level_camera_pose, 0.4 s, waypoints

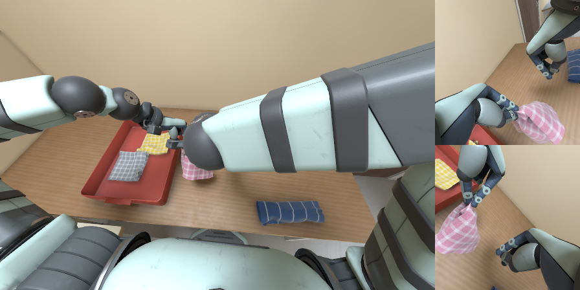R -1 387 214, -2 97 -23, 30 22 93, 0, tips 14 42 100, 23 41 105, 4 34 102, -8 34 51. L -108 384 270, 20 93 -32, -58 -15 -80, 0, tips 11 -33 105, 21 -39 105, 4 -43 105, -8 -36 47. Base. Head 5 55. Camera 638, 0 82 57, 100 0 0
R500597304498597477530522593000t500500500i500500500m500500500r500500500 L473596318520593468442485420000t500500500i500500500m500500500r500500500 B500500500 E500500

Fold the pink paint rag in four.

R499597304499597477530522593000t495495501i501500500m500505503 L473596318520592468442485420000t504478490i496510496m501507496r500501501
